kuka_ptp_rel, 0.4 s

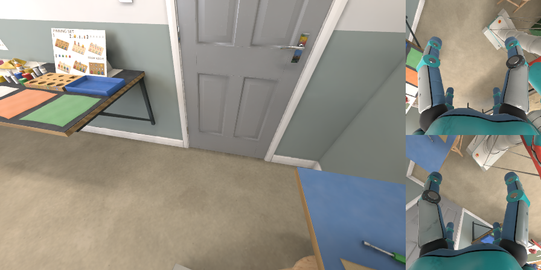R joints 98 28 -58 113 106 -100 17, 289 -15 496, 0 0 -100, 0 100 0, 126, tips 0 -73 123, 72 0 123, 0 72 123, -72 0 123. L joints 87 73 -50 109 -68 111 -29, 386 289 564, 0 0 -100, 0 -100 0, 126, tips 0 73 123, 73 0 123, 0 -73 123, -73 0 123. Torso joints 646. Base. Head 17 43. Camera 154 23 446, 70 22 -68, 30 -95 0

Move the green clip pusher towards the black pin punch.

R: PTP_REL {A1 0.24, A2 -0.14, A3 0.08, A4 0.25, A5 0.19, A6 -0.01, A7 0.49}
L: PTP_REL {A1 -0.12, A2 0.43, A3 0.19, A4 0.43, A5 0.21, A6 -0.10, A7 0.04}
SET_base({forward -2.6, left 7.3, turn_left -8.23})
